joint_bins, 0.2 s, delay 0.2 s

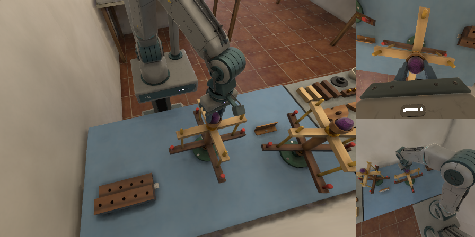R joints 0 18 26 107 -9 56 15, 488 169 311, 1 0 -100, 26 -97 0, 41. Torso joints 551. Base. Camera 767 -11 799, -53 9 -84, 24 97 -5

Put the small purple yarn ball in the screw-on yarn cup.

128 127 128 127 128 130 128 129 128 128 128 128
